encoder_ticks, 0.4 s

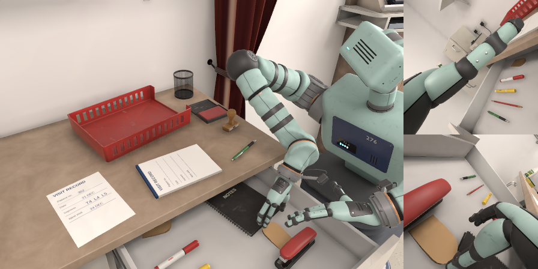R joints 135 44 -110 129 80 -78 141, 472 -21 826, 3 0 -100, 99 11 3, 73, tips 13 -2 106, 18 83 106, 3 86 106. L joints 124 92 -93 130 74 -37 62, 544 143 980, 33 -24 -91, -74 54 -41, 81, tips 104 -16 34, 20 -109 93, 3 -117 95. Torso joints 109. Camera 967 327 1493, -48 -67 -57, -82 58 0
3581,2545,794,3517,2964,1157,3651,73,13,-2,106,18,83,106,3,86,106,3463,3096,989,3531,2892,1627,2757,81,104,-16,34,20,-109,93,3,-117,95,109

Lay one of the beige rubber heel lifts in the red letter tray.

3496,2497,763,3497,2865,1136,3717,80,13,-7,104,18,85,106,3,87,105,3463,3097,989,3532,2890,1627,2758,81,104,-16,34,20,-110,93,3,-117,95,109
